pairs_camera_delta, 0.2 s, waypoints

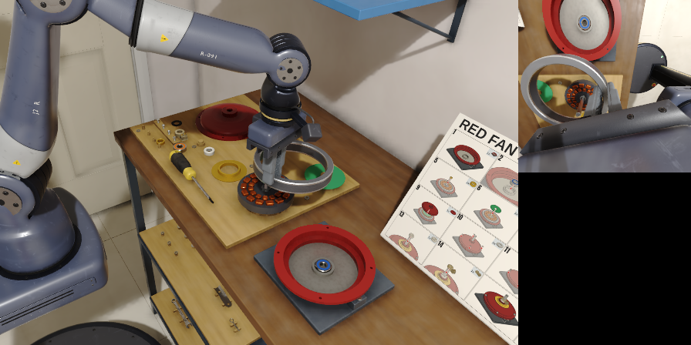R 24 4 844, -8 80 59, -61 43 -66, 13. Base. Camera 715, 3 -78 -62

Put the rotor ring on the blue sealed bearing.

position x=+21 y=+43 z=-35 rotation rx=-0.2 ry=+0.6 rz=-0.2 grip=-12 | base forward=+0 left=+0 turn_left=+0.0
